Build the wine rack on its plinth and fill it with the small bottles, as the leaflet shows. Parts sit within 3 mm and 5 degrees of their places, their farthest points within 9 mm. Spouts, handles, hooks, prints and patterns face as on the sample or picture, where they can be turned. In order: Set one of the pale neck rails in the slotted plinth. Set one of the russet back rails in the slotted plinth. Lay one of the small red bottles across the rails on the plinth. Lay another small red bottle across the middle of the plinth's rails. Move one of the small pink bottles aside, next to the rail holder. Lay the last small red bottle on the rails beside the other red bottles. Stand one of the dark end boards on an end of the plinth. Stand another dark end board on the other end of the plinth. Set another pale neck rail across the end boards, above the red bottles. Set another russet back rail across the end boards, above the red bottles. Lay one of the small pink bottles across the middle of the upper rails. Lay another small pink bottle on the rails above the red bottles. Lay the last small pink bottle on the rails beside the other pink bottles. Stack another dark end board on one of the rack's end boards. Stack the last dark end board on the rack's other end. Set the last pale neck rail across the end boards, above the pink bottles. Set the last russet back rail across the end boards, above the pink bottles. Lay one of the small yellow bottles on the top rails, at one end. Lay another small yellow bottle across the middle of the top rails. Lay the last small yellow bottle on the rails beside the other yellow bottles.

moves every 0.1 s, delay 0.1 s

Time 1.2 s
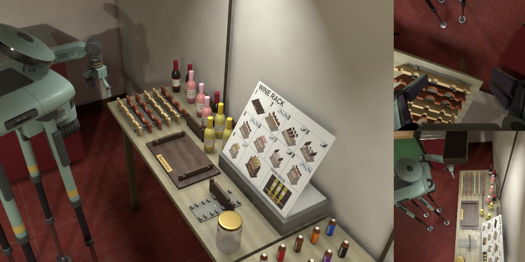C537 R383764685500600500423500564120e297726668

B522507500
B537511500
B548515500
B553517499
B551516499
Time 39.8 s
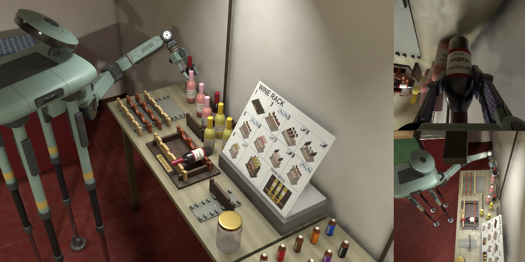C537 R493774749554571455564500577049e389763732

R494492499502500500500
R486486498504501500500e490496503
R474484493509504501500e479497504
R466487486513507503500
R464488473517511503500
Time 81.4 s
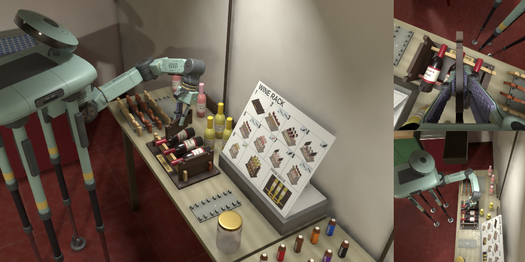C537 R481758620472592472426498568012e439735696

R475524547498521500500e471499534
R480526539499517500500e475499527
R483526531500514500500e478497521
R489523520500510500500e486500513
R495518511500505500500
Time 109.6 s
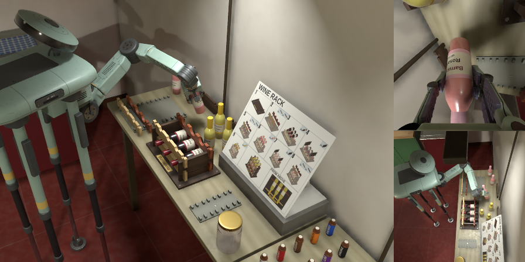C537 R499762672515583554412535470049e424715700

R485487459488481484500
R485487458487481484500e504501497
R486487459487481484500e509508498
R486488460487481484500e508504495
R487490461488481484500
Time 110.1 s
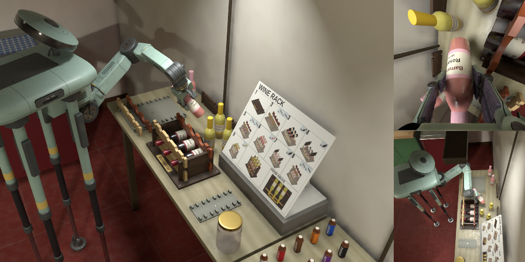C537 R492756650524588542442547434049e426715698

R488490462488481483500
R488490463488481483500e504495490
R488491465488481483500e511504490
R490493467488481483500e512503488
R492495469489481483500
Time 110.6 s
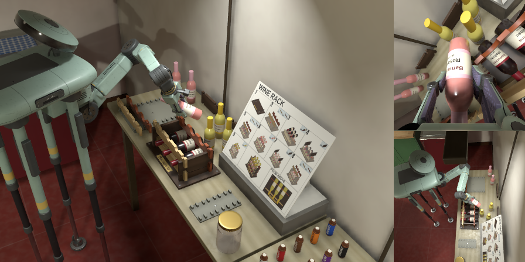C537 R486752631538586534485542411049e430714692

R495497471489481483500e508495485
R498499474488481482500e515506485
R502503478488482483500e515508487
R505507480488482483500
R508510484488483484500
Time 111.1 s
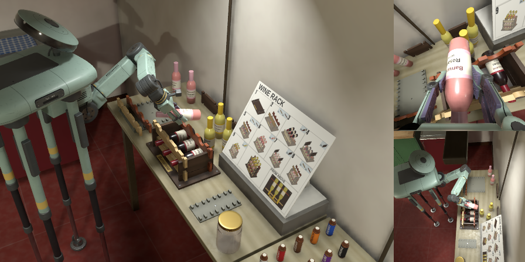C537 R486753617553578534528522406049e436714684

R508512487489486486500
R507516492492489490500
R505519495495493493500
R503522498498496496500
R500522499
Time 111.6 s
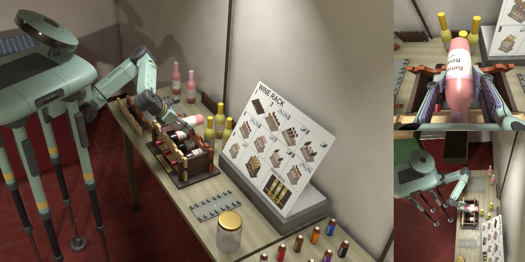C537 R490762612561571535549501413049e440717680

R499520500
R499515500
R499510500
R499507500
R499503499
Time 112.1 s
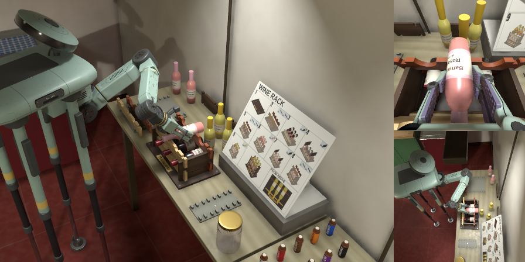C537 R490771612561571535550501413049e442720680

R499500499
hold
hold
R500500500500500500510
R500499500
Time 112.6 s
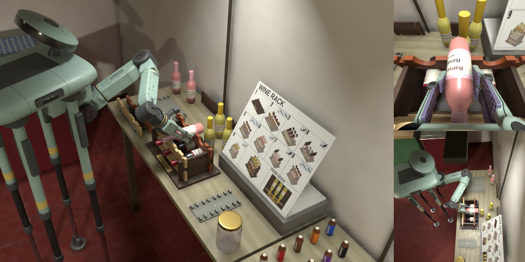C537 R490772612561571535550500413051e442720680

R498492499
R496484498
R494475497
R493470497500500500513
R493471500
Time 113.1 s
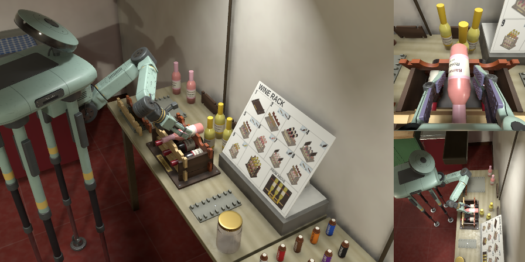C537 R487762611561571535550500413063e439715679

R494476507e492494506
R493483519501499499500e489498517
R492488532501499498500
R491491545501498497500
R490493553502498497500
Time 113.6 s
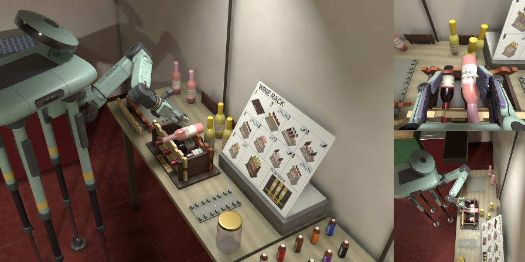C537 R483753623562569536551500414072e431714690

R490496557502498497500
R491499559502498496500e464516548
R493503559502498497500e462522547
R495507559502498497500e458524544
R495510558502498498500e455526540
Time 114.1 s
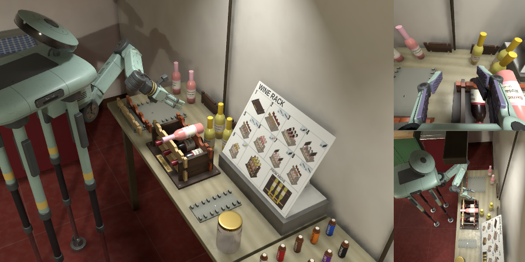C537 R478753654566564540553499415072e410723715

R495512559502498498500e452529537
R495511558502498498500e451531531
R495511558502498498500e447532527
R496511558501498498500
R498512558501498498500
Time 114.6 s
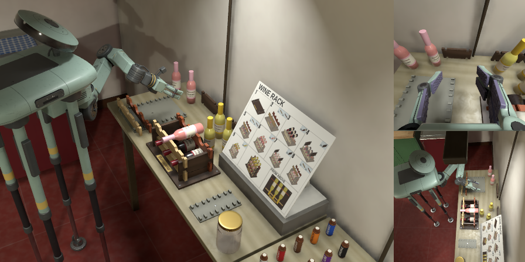C537 R474759686566560544556499417072e382740731

R499513557
R501514555501499499500
R503515550502499499500
R505514543502499499500
R507513531501499499500
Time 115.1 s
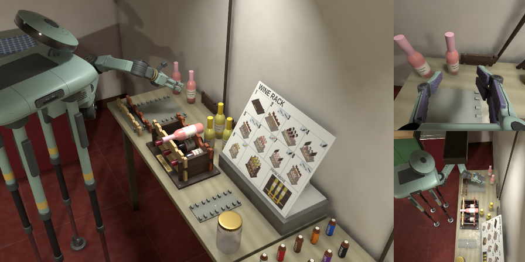C537 R475767714567558546557500418072e361755734

R508510519
R505506509
hold
R500500500
hold
R501501500
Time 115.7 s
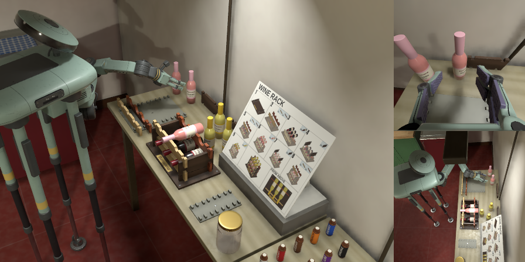C537 R477770719567558547558500418072e360758734

R506505503
R512510508
R519515512500499499500
R524520515
R525521517
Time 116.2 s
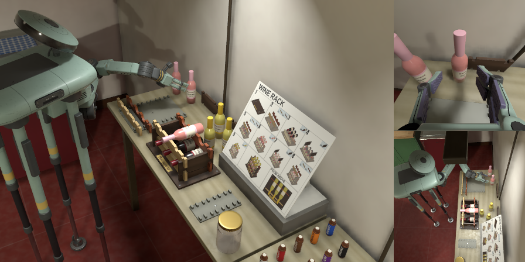C537 R483775723567557548558500419072e364762734

R525521517500500500487
R521518514
R516514510
R511510508
R508506505
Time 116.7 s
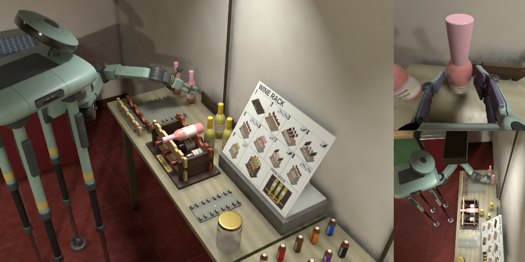C537 R494784731566558548558500419059e371767734

R504503502
R501501501
hold
R500500500500500500479
R500500500
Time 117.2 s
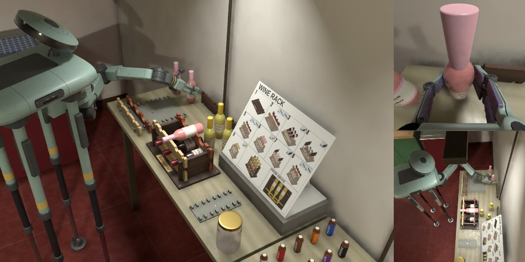C537 R495786732567557548558500419059e371767734

hold
hold
hold
hold
R500499500
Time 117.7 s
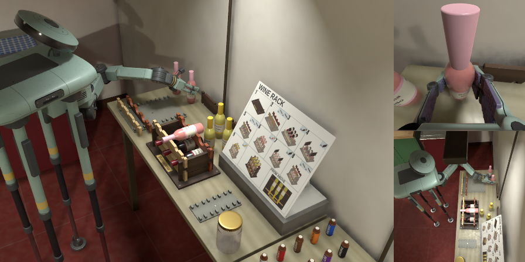C537 R495786732567557548558500419049e371767734

R500494500
R500487500e499489501
R500479500
R499474499
R500476499
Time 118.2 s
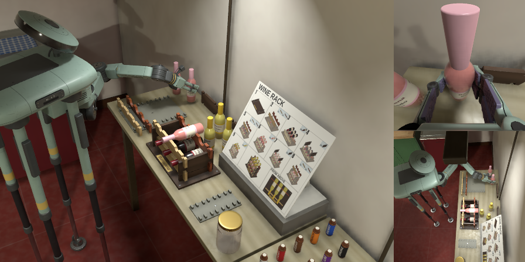C537 R495780732566558548558500419049e372762734

R500480500
R500489500
hold
hold
R499492495503502501500
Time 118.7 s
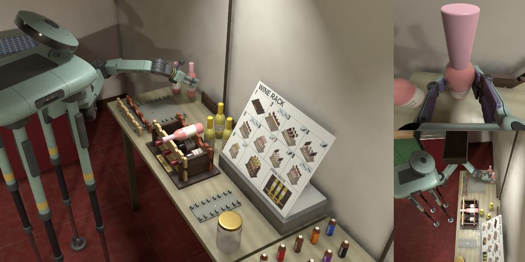C537 R495774732566558548558500419049e372760734

R498485489505505502500
R497480480508509504500
R496480473511512506500
R495479465514515508500
R494479462515517509500
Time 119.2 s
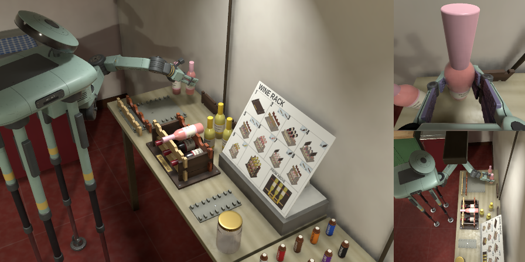C537 R494766723569556545545516412049e373750733

R494480460516518510500
R494482460516518510500
R494485462516518510500
R495486463516519510500
R495489464516520510500
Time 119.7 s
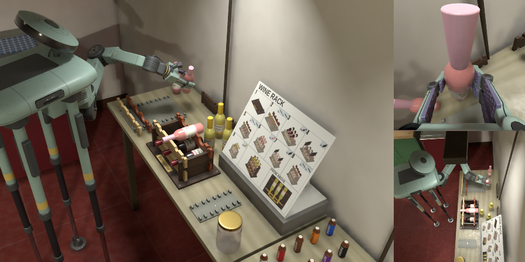C537 R492757701572558538508548413049e375735730

R495492465516519510500
R495495468517519510500e509484494
R495497470516519510500e515497498
R495499472516519510500e515499498
R495500474516519510500e516502498
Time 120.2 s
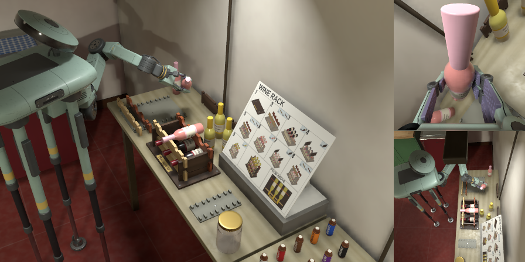C537 R489754684573562530469569434049e381729727

R495499475516519510500e518503498
R495500474516519510500e517497495
R494500474516519511500e518494493
R494500474517519510500e523500494
R495500474516519510500e522498493
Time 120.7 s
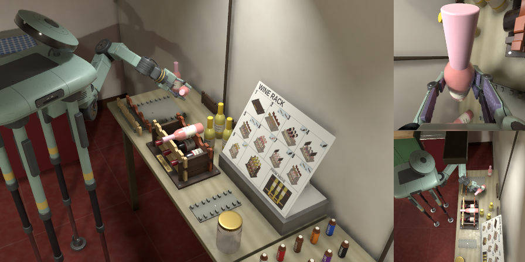C537 R487754670569568524437573473049e391729725

R495501474516519510500e520492490
R494500474516519510500e524497490
R494500474516519510500e527499489
R495501474516519510500e524493486
R495501475516519510500
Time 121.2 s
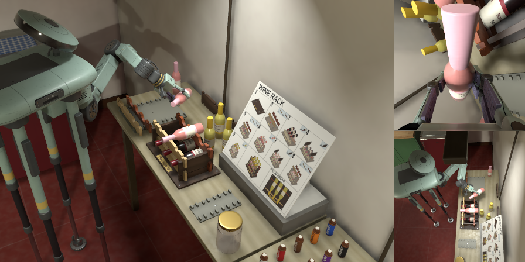C537 R485755656563575522422560518049e404726720

R494501474516519510500
R494501474516519510500e524492482
R495501474517520510500e531501481
R495502475516519510500e527498480
R494503475516519510500
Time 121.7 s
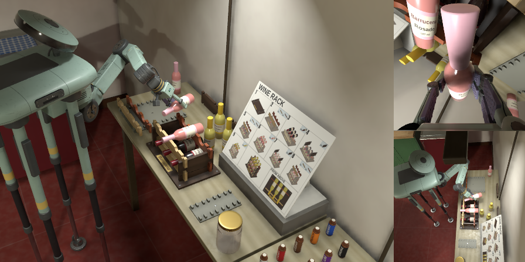C537 R482757642556580523428533561049e417722710

R494503475516518509500
R495503477514517508500
R496505481512514507500
R497508487508510505500
R498512492505507503500
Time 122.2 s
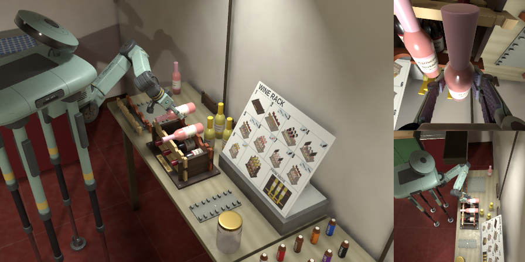C537 R480760630550582528448503585049e425717700

R498516496
R499520498501501500500
R500519500
R500515500
R499511500
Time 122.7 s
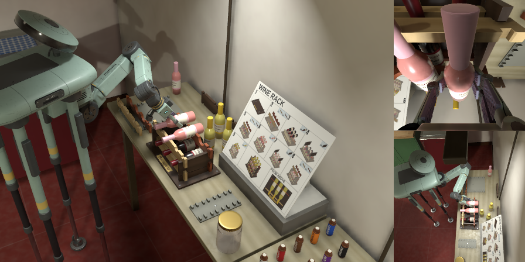C537 R480769629550582528451500587049e427720699

R499507500
R499503500
hold
hold
R500501500500501501510
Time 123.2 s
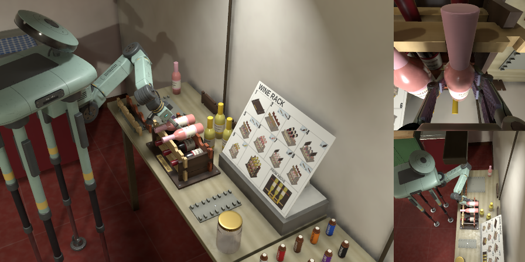C537 R480772629550582529450500587049e428720699

R500499499
R499492499
R497484499500500500500e499497500
R495476498
R495471497500500500514
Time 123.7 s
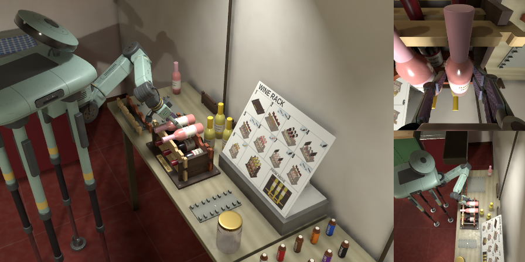C537 R478766628549582528451500587059e427718699

R496473500500499500500
R496478504500498499500
R496485515502495499500
R496492527503492498500
R497497540504488498500
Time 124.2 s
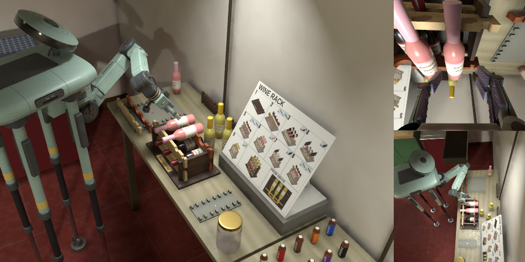C537 R476756634549581534444499583073e422714700

R496500549505486497500
R496502555506484496500e476501520
R496502558507483496500e475502519
R496503558506482497500e474501517
R495504559506482496500e473501516
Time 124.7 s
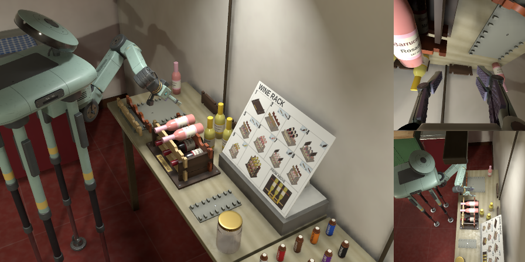C537 R473757663540574554423495563073e408714711

R495504559507482496500e475501515
R496504558506483496500
R497506558505484496500
R497507559505486496500
R497508557505488497500
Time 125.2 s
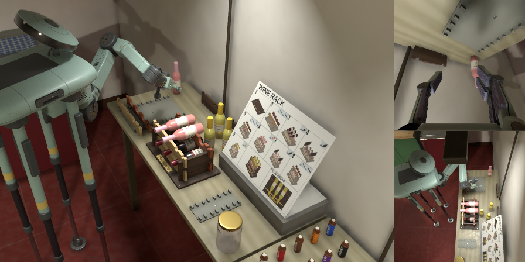C537 R470759695526565572407496537073e394716718

R498510558505489497500
R499512556504490497500e481510511
R500512555503491497500e483512511
R501513549502493498500e485511509
R502513541502496498500e488510507
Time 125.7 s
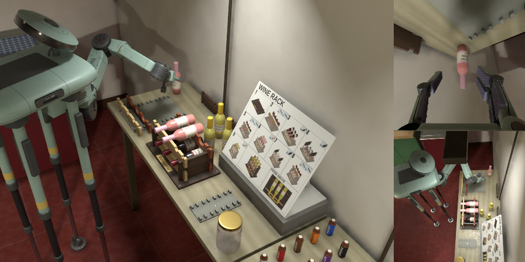C537 R469765725515559579402499519073e383721723

R503512530502498499500
R503511521501499499500
R502507511
hold
hold
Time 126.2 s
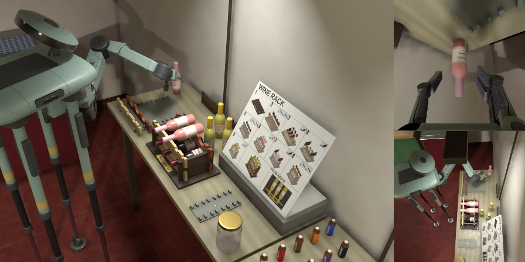C537 R469770734514558580401500517073e381724725

hold
hold
R502505507
R503510514
R504516523
R505519528501500500500
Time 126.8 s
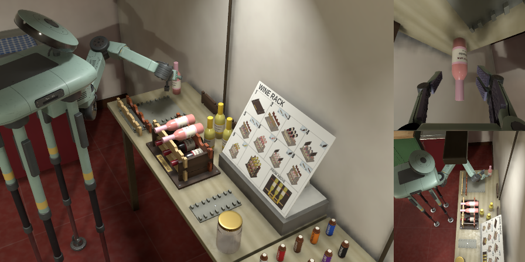C537 R470774740514558580401500517073e380726726

R506521530
R506521529500500500487
R504518525
R503514520
R502510513
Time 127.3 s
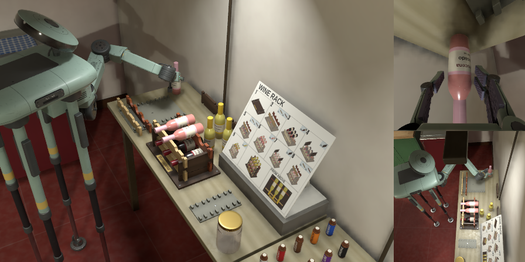C537 R473784754513557581401499516060e379731728

R502506509
R501503505
Re500506502
hold
R500500500500500500478
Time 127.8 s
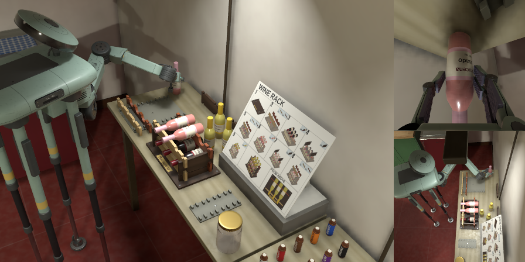C537 R473785757513558581401499517060e379734729

R500500500
hold
hold
hold
hold
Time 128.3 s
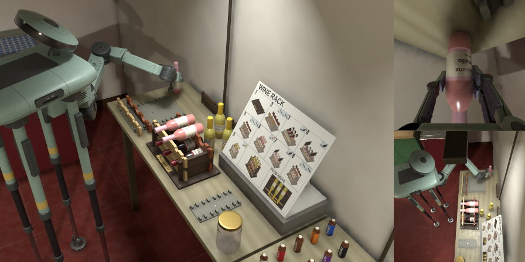C537 R473785757513557581401499517049e379734729

hold
hold
R500499499
R500494499
R500488500
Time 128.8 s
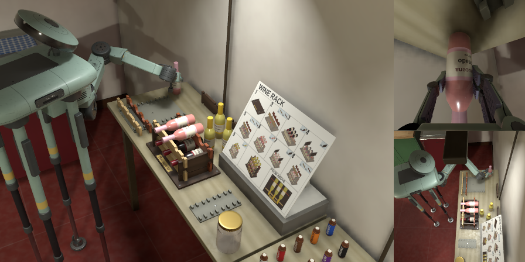C537 R473785756513558581401499517049e379734729

R500478500
R500474499
R500474499e498497499
R500479499e498507503
R500488500e499508503
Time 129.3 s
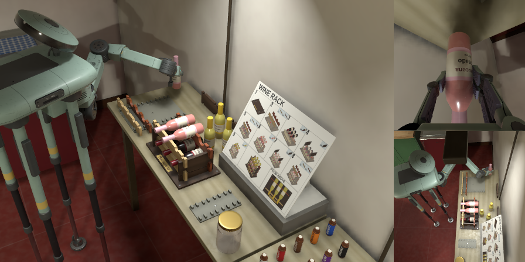C537 R473774756513558580401499517049e378732729

Re500503501
hold
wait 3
R499497499
hold
hold
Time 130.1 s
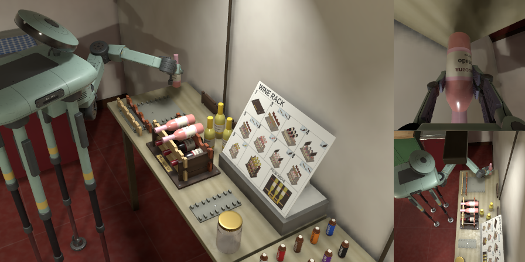C537 R473773757513558581401499517049e377733729

hold
R500493492499498497500
R500487484498496495500
R501484472495494491500
R501484462493491488500
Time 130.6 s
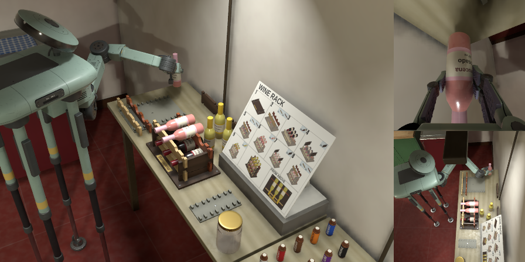C537 R473769750513560579401508511049e379732729

R502484451491489485500
R502483443489487482500e519493494
R502484440487486481500e519489492
R502484439487485481500e520486490
R503486439486486482500e519482487
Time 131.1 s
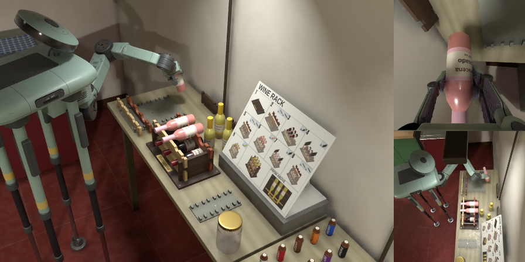C537 R475762721517570570409538484049e388728726

R503486439486486482500e519485488
R502487439485486482500e523493490
R502487438485486482500
R502488439485485484500
R502487437484484485500e521482481
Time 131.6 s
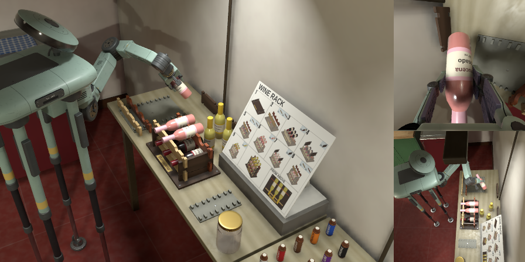C537 R477755689525579556434556451049e401723720

R501486438483484485500e517477478
R500484438484485485500
R500485439484485485500e525492481
R502486438484484484500e529495479
R505489438484484485500
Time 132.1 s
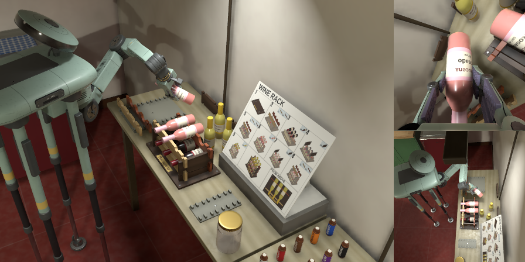C537 R479749657534584541468552421049e413715708

R507492437484483485500
R510497440484483486500
R514501441484482487500e536505467
R518505441484481487500e540511464
R520510441484481488500
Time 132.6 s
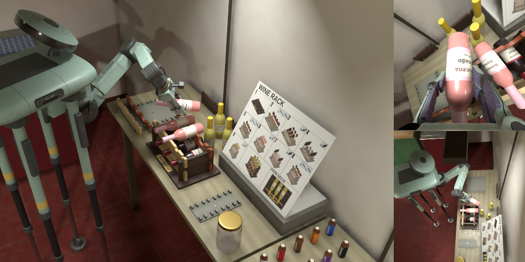C537 R486749625544584531509530405049e431713690

R520511444485480489500e529505458
R521513445486480489500e533516456
R520516453489483490500e528517460
R517517460491485492500
R512517473493489494500
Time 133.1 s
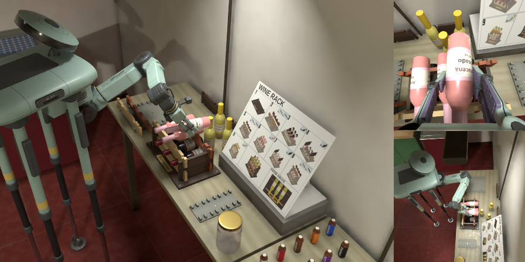C537 R497757599548583529544505411049e446719668

R507518484496494496500
R504521493498497498500
R501521498
R499519500
R499514501
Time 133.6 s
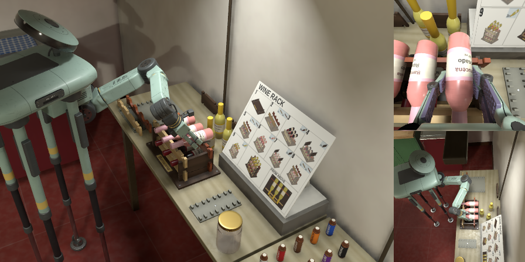C537 R499769594549582528550500413049e449724665

R500509501
R499507500
R499503500
hold
hold
